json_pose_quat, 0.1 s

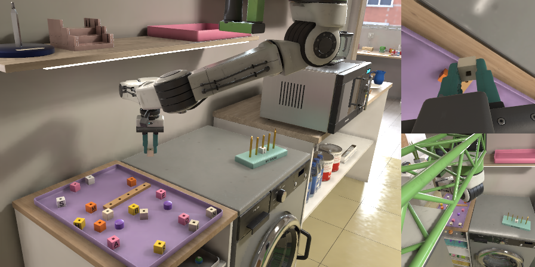R 826 133 113, 1 1 -100, -67 -74 -1, 23. Base. Camera -88 896 624, 62 -70 -35, -74 -67 3
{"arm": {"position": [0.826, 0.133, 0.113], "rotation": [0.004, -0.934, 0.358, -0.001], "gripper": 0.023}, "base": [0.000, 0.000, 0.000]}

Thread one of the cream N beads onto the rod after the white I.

{"arm": {"position": [0.805, 0.081, 0.121], "rotation": [-0.002, -0.914, 0.406, 0.000], "gripper": 0.014}}
